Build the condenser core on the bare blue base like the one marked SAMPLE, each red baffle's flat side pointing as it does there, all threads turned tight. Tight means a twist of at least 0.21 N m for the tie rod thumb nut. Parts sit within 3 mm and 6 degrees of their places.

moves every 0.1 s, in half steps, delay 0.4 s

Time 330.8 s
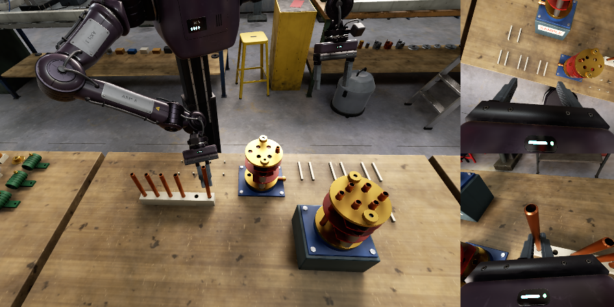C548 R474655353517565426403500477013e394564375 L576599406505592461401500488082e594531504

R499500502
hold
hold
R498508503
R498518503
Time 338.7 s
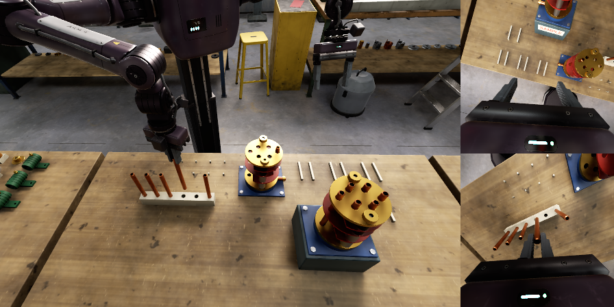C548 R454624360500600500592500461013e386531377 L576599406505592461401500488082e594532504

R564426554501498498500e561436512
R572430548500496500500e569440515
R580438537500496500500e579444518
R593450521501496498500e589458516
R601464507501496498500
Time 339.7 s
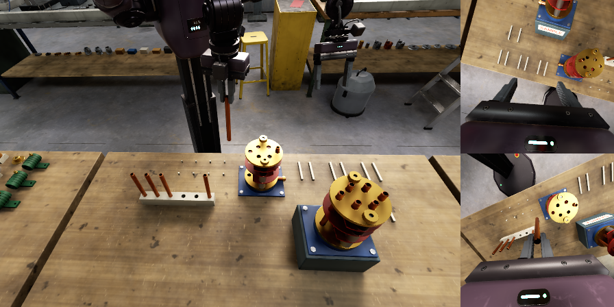C548 R497590381499600500594501466013e421500382 L576599406505592461401500488082e594531504

R563524478498498499500
R534534486
R510536493
R495524496
R493510500
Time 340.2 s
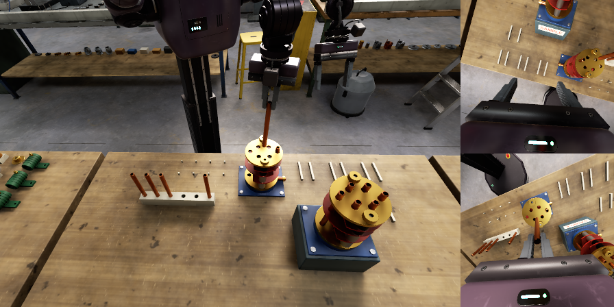C548 R524592373499600500595501468013e449503387 L576599406505592461401500488082e594531504

R495504504
R498504503
hold
hold
hold
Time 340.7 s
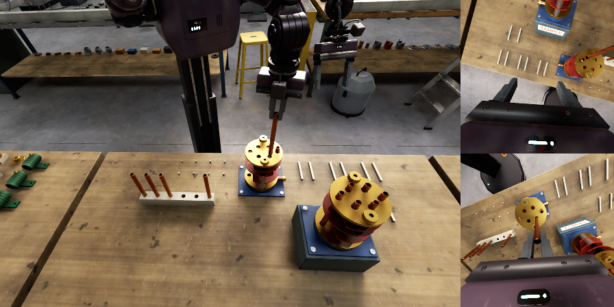C548 R527599371500600499595500469013e455508387 L576599406505592461401500488082e594531504

R494498501
hold
hold
hold
hold
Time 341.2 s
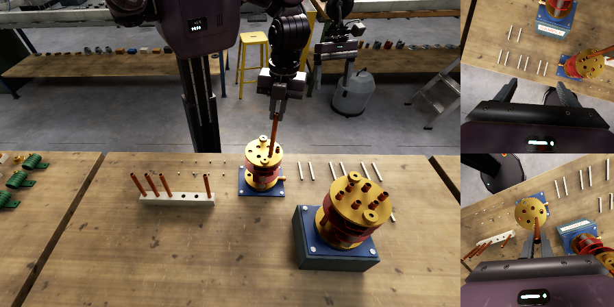C548 R527599372499600499595500469013e455509387 L576599406505592461401500488082e594531504

R496498502
R493498502
hold
hold
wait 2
R494504501
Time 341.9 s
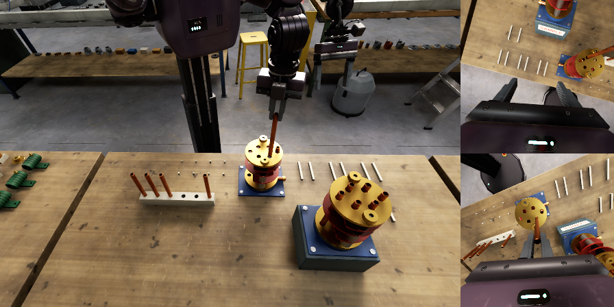C548 R527599372499600499595500469013e455508387 L576599406505592461401500488082e594531504

R494510501
R496512499
R496512499
R496512502
R495510504
hold
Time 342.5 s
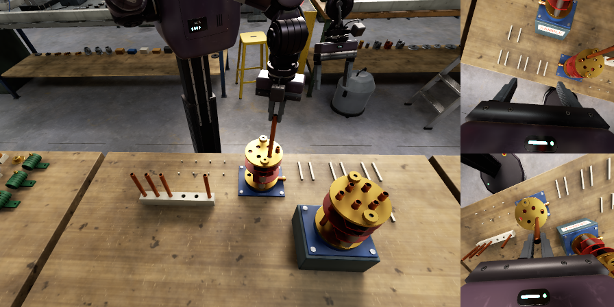C548 R527601372499600499595500469013e455509387 L576599406505592461401500488082e594531504

R496500502
hold
hold
R496508499
R497518500
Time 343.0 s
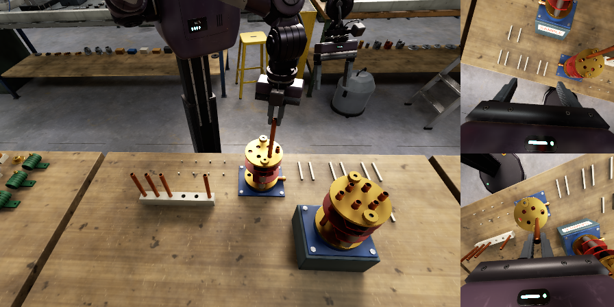C548 R526604372499600499595500469013e455511386 L576599406505592461401500488082e594531504

R496536502
R496550502
R496560502
R496560502
R496560502
R496560502
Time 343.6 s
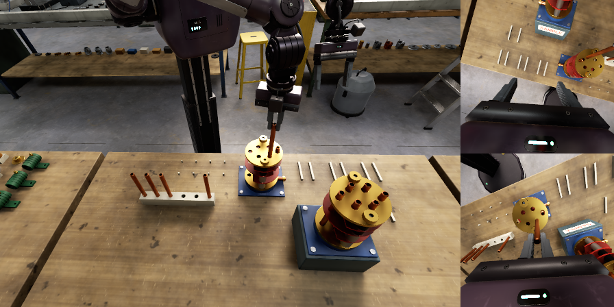C548 R526610371499600499595500469013e456513385 L576599406505592461401500488082e594531504

R496560502
R497556500
R496544502
R496530502
R496520502
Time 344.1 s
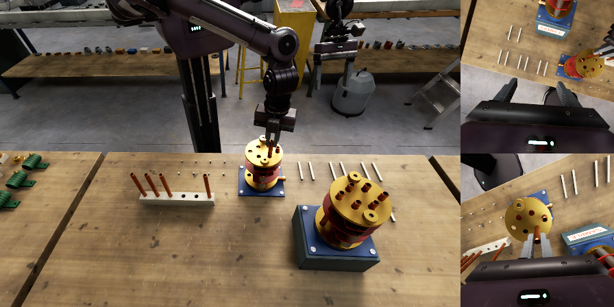C548 R526627371499600499595500469013e459523383 L576599406505592461401500488082e594531504

R496514502500500500510
R497506500
hold
hold
hold
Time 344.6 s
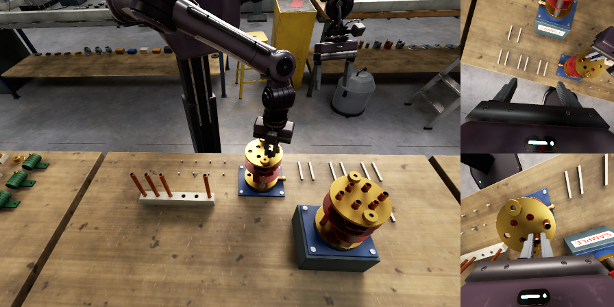C548 R526638372499600499595500469013e461530382 L576599406505592461401500488082e594531504

hold
hold
hold
hold
hold
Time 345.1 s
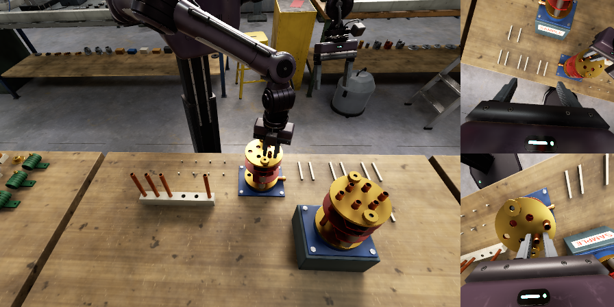C548 R526638371499600499595500469023e461530382 L576599406505592461401500488082e594531504

hold
R496488502
R494476501
R484460498
R471452495501502498507
R445464486
R417480477500504500500
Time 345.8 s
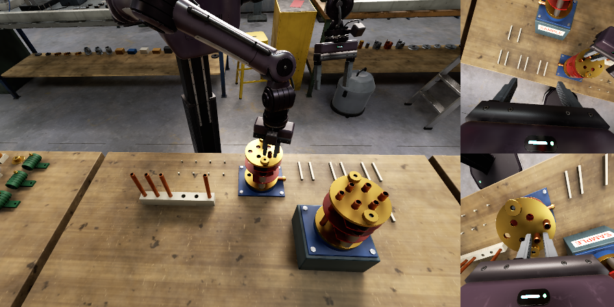C548 R526637371499600499595500469023e461530382 L576599406505592461401500488082e594531504

R401490472500504500500
R395496469500504500500
R393502468502506501500
R395508469502506501500
R396514471500504500500
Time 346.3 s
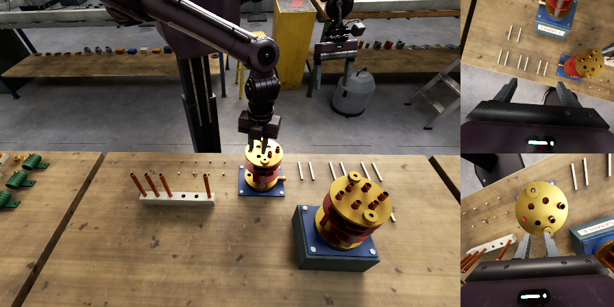C548 R513628367500600499594500466030e449522378 L576599406505592461401500488082e594531504

R402518473500504500500
R417522477500504500500e433524492
R437522484
R463520492
R487516497
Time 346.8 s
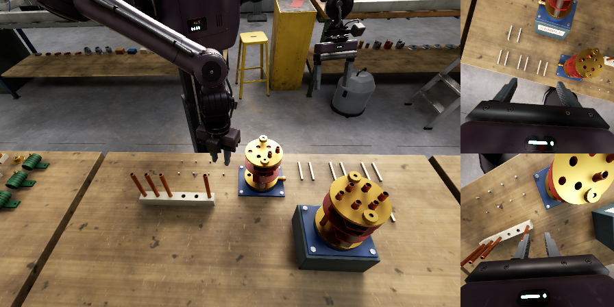C548 R484630358500600500593500462030e425519372 L576599406505592461401500488082e594531504

R497512500
R500506503
R499502502
R497500500500502500500
hold
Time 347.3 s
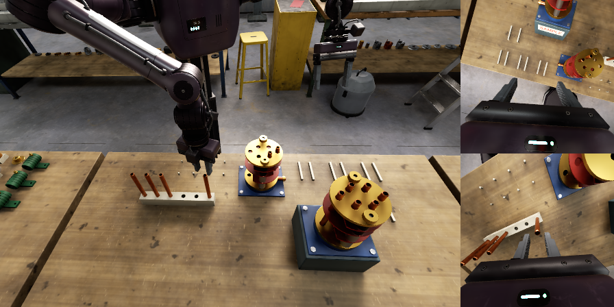C548 R473636355500600500592500461030e413523371 L576599406505592461401500488082e594531504

hold
R498508503
R498520503
R497528500
R497530500
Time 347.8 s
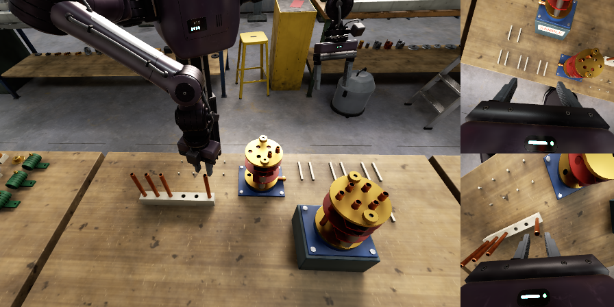C548 R473637355500600500592500460030e414524371 L576599406505592461401500488082e594531504

R497526500
R498520503
R498510503
hold
hold
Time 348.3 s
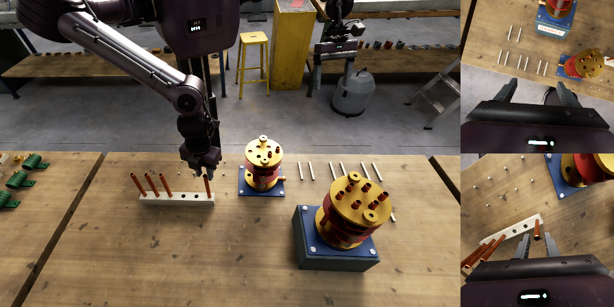C548 R473643355500600500592500460030e415527370 L576599406505592461401500488082e594531504

R497498500500500500470
hold
hold
hold
hold
hold
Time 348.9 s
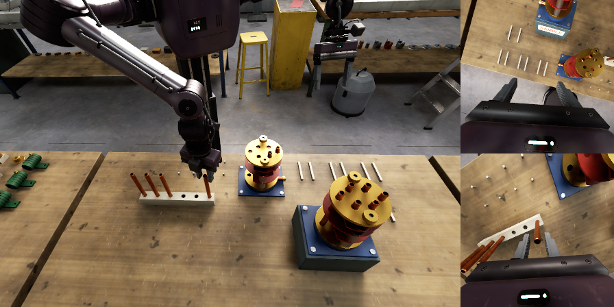C548 R473645355500600500592500460030e416529370 L576599406505592461401500488082e594531504

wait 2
R498488503
R498476503
R499456502
R499436502500498500500
R506424505500496500500
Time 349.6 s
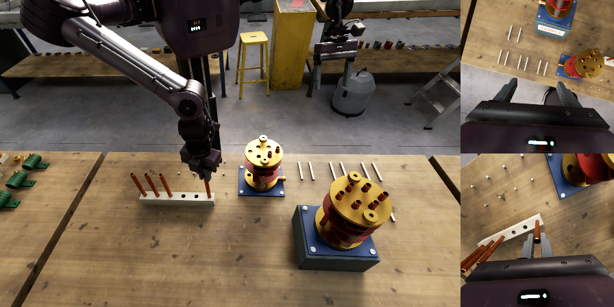C548 R473645355500600500592500460013e416529370 L576599406505592461401500488082e594531504

R514420511500494500500
R531418519500488500500
R546416525500480500500
R552414527500478500500
R554414532500478500500
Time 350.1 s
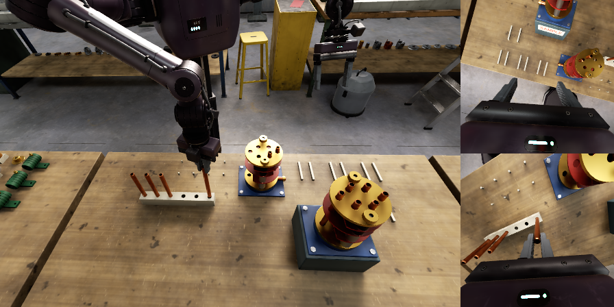C548 R474632355500600500592500462013e413522372 L576599406505592461401500488082e594531504

R554416532500478500500
R554418532500476500500
R560424534500476500500e554458529
R568434537500476500500
R577454541500476500500
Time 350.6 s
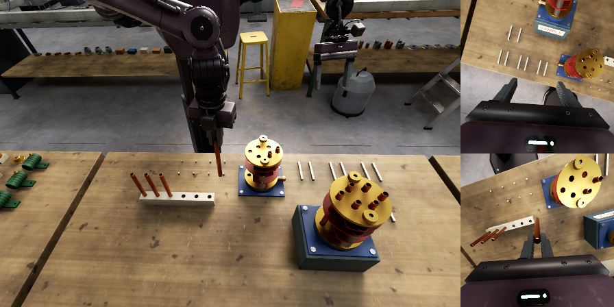C548 R486609362500600500598500478013e418510376 L576599406505592461401500488082e594531504

R586474546500476500500
R587492547501476498500
R584504545500478497500
R568520537498482499500
R546530528500486500500
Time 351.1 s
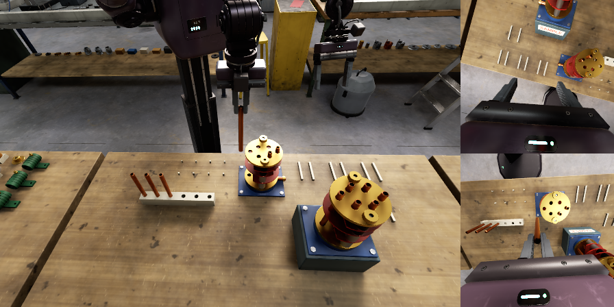C548 R505590371499600500600501501013e433500384 L576599406505592461401500488082e594531504

R523534516
R504532505
R496520502500500497500
R494508501
R496502502
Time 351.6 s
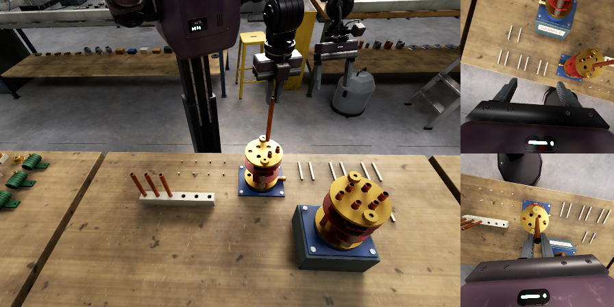C548 R526593382499600500598501520013e453502390 L576599406505592461401500488082e594531504

R496502502
R499502502
hold
hold
R494498501
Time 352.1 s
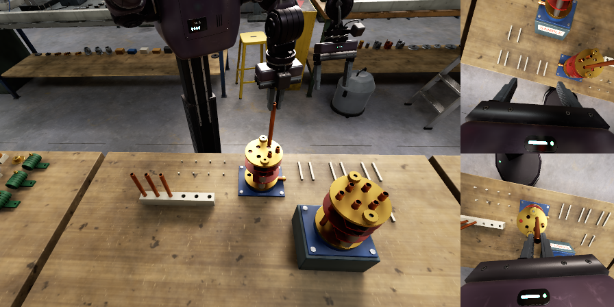C548 R527599383500600500598500520013e454505389 L576599406505592461401500488082e594531504

hold
hold
R494502501
R494508501
R494512501
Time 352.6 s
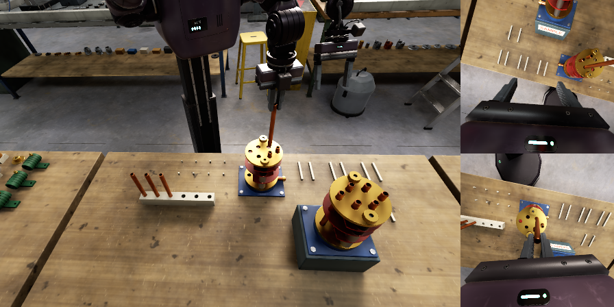C548 R527599382500600500598500520013e454505389 L576599406505592461401500488082e594531504

R494514501
R494512501
R497508500
R497504500
hold
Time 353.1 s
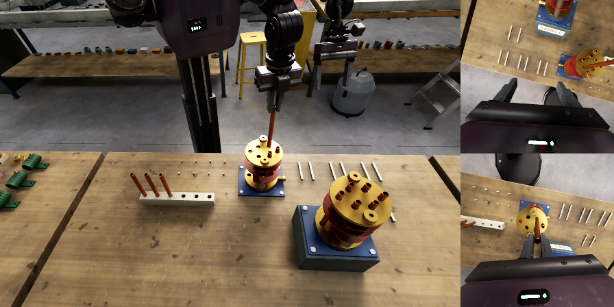C548 R527601382500600500598500520013e454506388 L576599406505592461401500488082e594531504

hold
hold
R496508502
R496518502
R496536502
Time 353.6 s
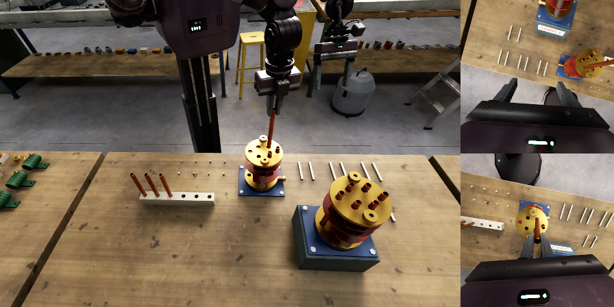C548 R527604382500600500598500520013e455508388 L576599406505592461401500488082e594531504

R496550502
R497558500500500500500
R497560500
R496562502
R496562502
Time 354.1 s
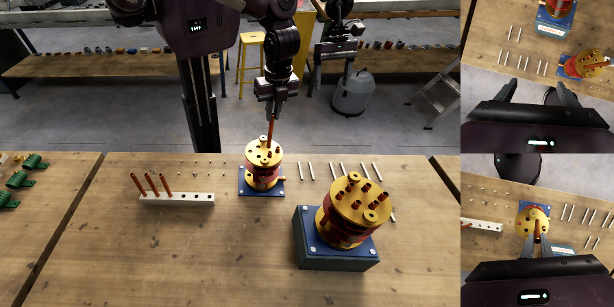C548 R527610382500600500598500520013e456510387 L576599406505592461401500488082e594531504

R496560502
R496556502
R496544502
R496530502
R496520502
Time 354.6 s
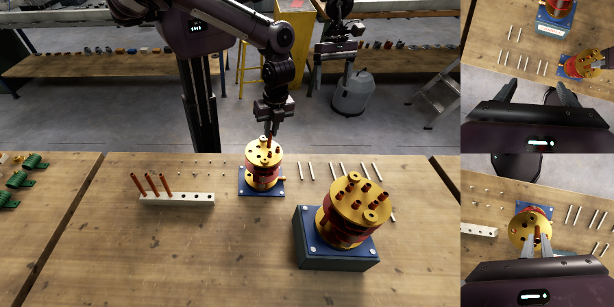C548 R527627382500600500598500520013e460520384 L576599406505592461401500488082e594531504

R496514502500500500510
hold
R496500502
hold
R497498500
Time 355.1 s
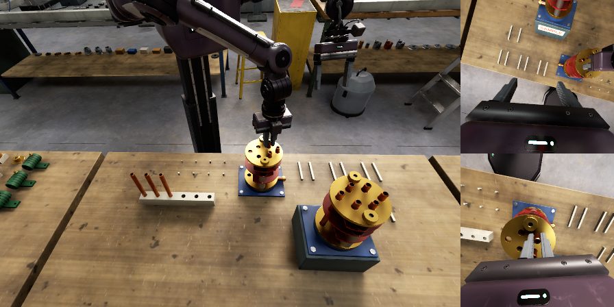C548 R527638382500600500598500520013e462527384 L576599406505592461401500488082e594531504

hold
hold
hold
hold
R496486502
R496472502
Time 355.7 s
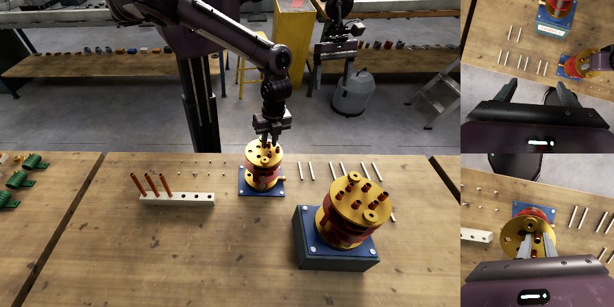C548 R527638382500600500598500520023e463527384 L576599406505592461401500488082e594531504

R494450501500508500500
R492432501500518500507
R485426496500534500500
R478432493500546500500
R468448483500552500500
R455466473500554500500
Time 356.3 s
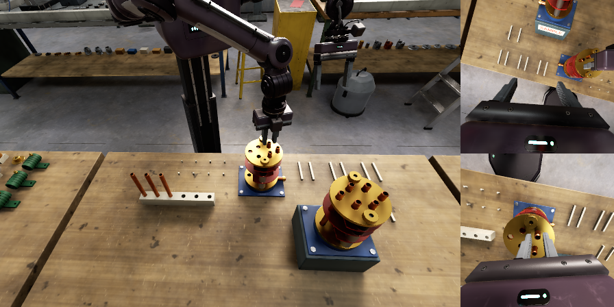C548 R527632382500600500598500518023e461524384 L576599406505592461401500488082e594531504

R444482462500556500500
R435494453500558500500
R434500452500556500500
R433500453500556500500
R433498456500556500500
